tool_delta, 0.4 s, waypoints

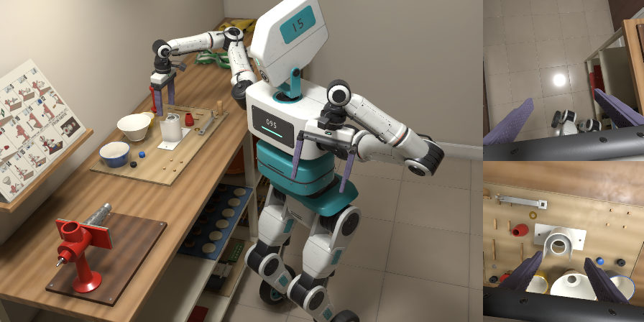R -389 1094 2021, -9 100 2, -38 -2 -93, 89. L 151 941 1253, -22 96 -20, -93 -15 33, 128. Base. Camera 1264, -4 56 82, 100 7 0

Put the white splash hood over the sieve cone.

R501486528502500499500 L500500500 B500500500
